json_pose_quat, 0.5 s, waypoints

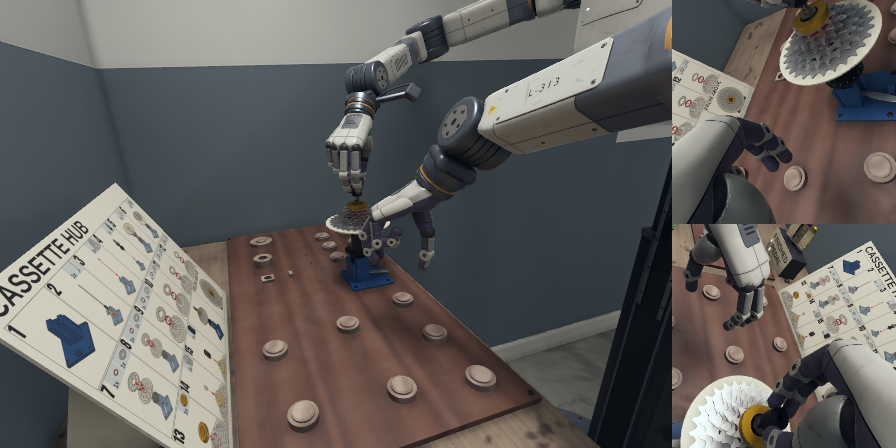R 540 13 1043, 1 1 -100, 30 95 1, 13, tips 15 32 124, 23 60 125, 6 60 125, -9 40 62, -21 39 56. L 462 178 963, 0 0 -100, -91 42 0, 61, tips 15 -8 124, 24 -85 125, 6 -85 125, -10 -40 66, -21 -39 60. Base. Camera 488 693 1210, 13 -93 -34, -99 -13 -5
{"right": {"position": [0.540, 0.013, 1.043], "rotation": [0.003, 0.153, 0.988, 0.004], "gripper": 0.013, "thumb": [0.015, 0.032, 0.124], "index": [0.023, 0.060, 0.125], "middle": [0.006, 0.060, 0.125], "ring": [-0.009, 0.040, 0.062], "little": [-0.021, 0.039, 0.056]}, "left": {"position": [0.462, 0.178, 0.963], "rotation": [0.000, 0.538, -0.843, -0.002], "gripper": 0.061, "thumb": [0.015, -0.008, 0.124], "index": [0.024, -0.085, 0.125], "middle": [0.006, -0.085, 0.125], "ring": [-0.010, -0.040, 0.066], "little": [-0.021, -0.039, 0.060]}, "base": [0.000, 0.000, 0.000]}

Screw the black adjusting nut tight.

{"right": {"position": [0.539, 0.014, 1.043], "rotation": [0.005, 0.510, 0.860, 0.003], "gripper": 0.000, "thumb": [0.016, 0.037, 0.123], "index": [0.023, 0.058, 0.124], "middle": [0.006, 0.057, 0.124], "ring": [-0.010, 0.041, 0.060], "little": [-0.021, 0.040, 0.054]}, "left": {"gripper": 0.062, "index": [0.023, -0.085, 0.125], "middle": [0.006, -0.085, 0.126], "ring": [-0.010, -0.041, 0.065]}}
